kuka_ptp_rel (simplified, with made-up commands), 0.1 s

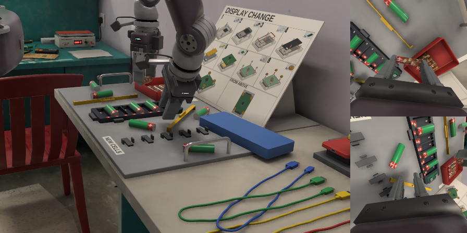R joints 2 37 48 70 52 42 -42, 458 -86 56, -4 53 -85, 8 85 52, 28. L joints -6 46 14 94 2 28 -40, 479 145 80, -2 -1 -100, 70 71 -2, 64. Torso joints 799. Base. Camera 115 -939 363, 37 87 -33, 92 -38 4

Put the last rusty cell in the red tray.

R: PTP_REL {A1 0.74, A2 -1.50, A3 -1.33, A4 3.25, A5 -6.40, A6 -3.61, A7 7.39}
L: PTP_REL {A1 2.60, A2 2.24, A3 -1.21, A4 -3.42, A5 -0.08, A6 2.39, A7 -11.07}
L: GRIP(51.8)
